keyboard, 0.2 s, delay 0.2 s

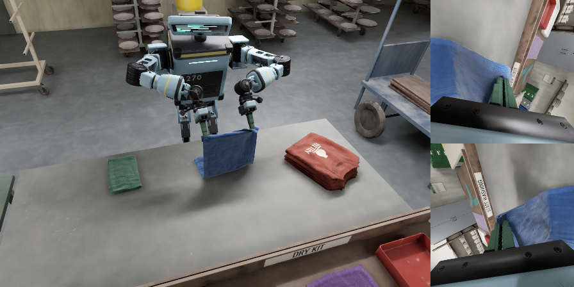R -23 902 1083, 24 67 -70, -21 74 64, 4. L 207 904 1158, 23 67 -70, 21 -74 -64, 2. Base. Camera 2004, 2 66 75, 100 -3 0

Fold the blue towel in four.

R> d4 f16 s11 i1 x1 L> d4 f16 s11 i1 x2
